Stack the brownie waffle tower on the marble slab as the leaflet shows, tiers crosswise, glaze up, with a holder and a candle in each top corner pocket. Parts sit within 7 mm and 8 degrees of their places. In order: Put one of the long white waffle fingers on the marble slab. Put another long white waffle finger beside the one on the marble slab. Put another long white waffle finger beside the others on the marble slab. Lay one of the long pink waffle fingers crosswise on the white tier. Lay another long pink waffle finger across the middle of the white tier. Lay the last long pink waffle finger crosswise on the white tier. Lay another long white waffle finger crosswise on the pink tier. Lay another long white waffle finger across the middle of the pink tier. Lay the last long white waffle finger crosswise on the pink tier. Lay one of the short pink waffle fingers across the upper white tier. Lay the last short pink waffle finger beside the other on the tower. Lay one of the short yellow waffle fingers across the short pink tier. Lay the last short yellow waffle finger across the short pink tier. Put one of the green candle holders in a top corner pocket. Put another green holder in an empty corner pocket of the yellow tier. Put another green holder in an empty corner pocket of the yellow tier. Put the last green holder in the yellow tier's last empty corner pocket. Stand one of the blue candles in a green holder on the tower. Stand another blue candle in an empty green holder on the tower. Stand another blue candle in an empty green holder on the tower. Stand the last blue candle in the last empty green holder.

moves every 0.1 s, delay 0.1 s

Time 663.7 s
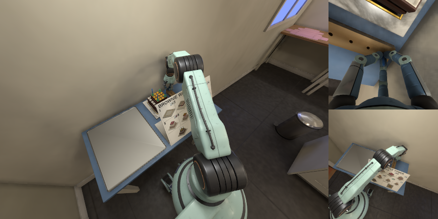C553 R511663430498600504448496585003t500491648i508505648m492504648e524563349

Rt500505496i491495494m509495494
Rt500506496i491495494
hold
hold
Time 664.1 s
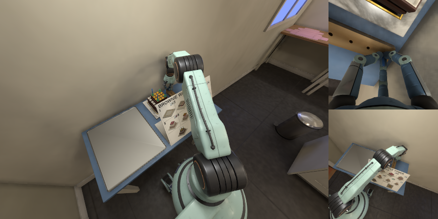C553 R511663430498600504448496585001t500491646i508504647m493504647e524563349

R500486500500501500500
R499470498500503500500
R497456490499507500500
R494448481499511500500
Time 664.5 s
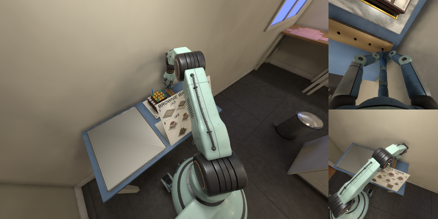C553 R510654429498600504451496587001t500491646i508504647m493504647e524560348

R489449469499512500500
R483455459499513500500
R474466457499513499500
R467476460498513499500
